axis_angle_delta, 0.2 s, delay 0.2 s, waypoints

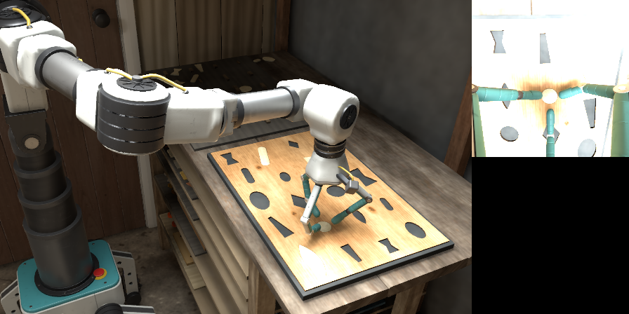R 529 -575 9, 3 -2 -100, -85 52 -4, 34, tips 0 -23 167, 21 12 168, -20 12 168. Base. Camera 32 -1200 716, 35 75 -56, 91 -42 0

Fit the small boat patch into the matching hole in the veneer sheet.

position: -0.6 3.7 1.8; rotation: -0.05 -0.13 0.99 0.5; gripper: 3.4; thumb: 0.0 0.1 0.0; index: 0.0 0.0 0.0; middle: 0.0 0.0 0.0
